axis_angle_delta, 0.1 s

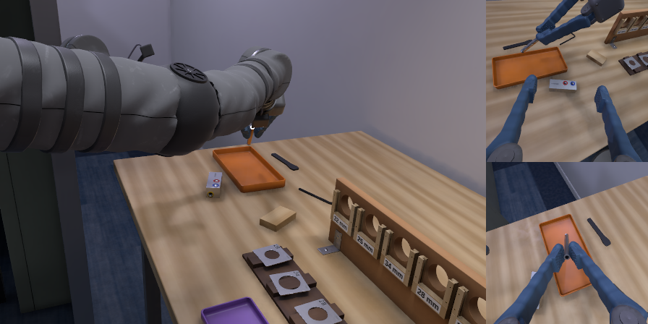R 821 -21 125, 50 53 -68, 77 -63 7, 8. L 678 52 134, 49 -64 -59, -79 -61 -1, 102. Camera 91 -671 471, 67 62 -40, 69 -72 4

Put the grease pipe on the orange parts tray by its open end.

right position: 1.4 0.3 -1.2; rotation: 0.57 0.25 -0.78 6.3; gripper: 0.0
left position: 0.0 0.0 0.0; rotation: -0.83 -0.25 -0.49 0.1
